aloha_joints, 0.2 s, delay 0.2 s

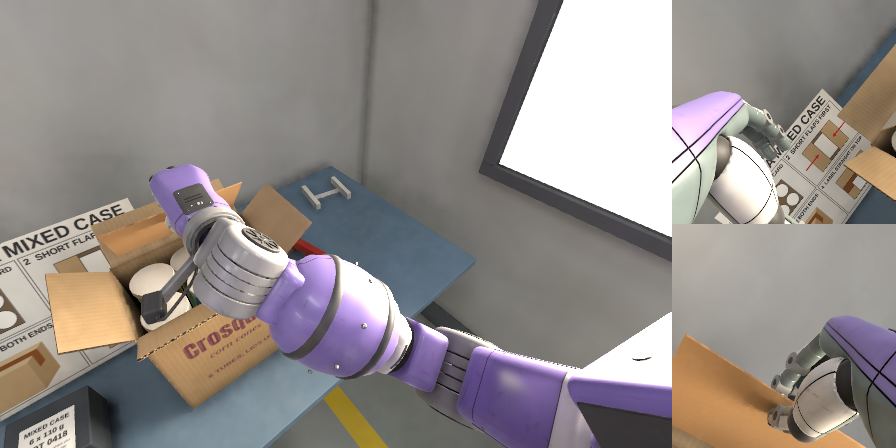R joints 47 13 -44 119 -21 -62 43, 549 26 385, 71 17 -68, 67 14 73, 0, tips 15 39 124, 24 52 125, 6 52 125, -10 43 56. L joints 131 67 -94 107 83 -73 35, 507 278 482, 0 0 -100, -99 13 0, 72, tips 15 -3 125, 24 -91 126, 6 -90 125, -10 -40 66. Torso joints 491. Base. Head -25 42. Camera 129 -35 676, 67 -31 -67, -42 -91 0
[2.281, 1.174, -1.641, 1.871, 1.450, -1.269, 0.603, 0.75, 0.015, -0.003, 0.125, 0.024, -0.091, 0.126, 0.006, -0.090, 0.125, -0.010, -0.040, 0.066, 0.817, 0.219, -0.767, 2.071, -0.365, -1.081, 0.755, 0.00, 0.015, 0.039, 0.124, 0.024, 0.052, 0.125, 0.006, 0.052, 0.125, -0.010, 0.043, 0.056, 0.491, 0.000, 0.000, 0.000, -0.435, 0.731]

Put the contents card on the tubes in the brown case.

[2.281, 1.174, -1.641, 1.872, 1.450, -1.269, 0.603, 0.75, 0.015, -0.003, 0.124, 0.024, -0.091, 0.126, 0.006, -0.090, 0.125, -0.010, -0.040, 0.066, 0.732, 0.224, -0.774, 2.010, -0.475, -0.963, 0.828, 0.00, 0.016, 0.047, 0.121, 0.023, 0.048, 0.123, 0.006, 0.048, 0.123, -0.010, 0.042, 0.056, 0.491, 0.000, 0.000, 0.000, -0.435, 0.731]
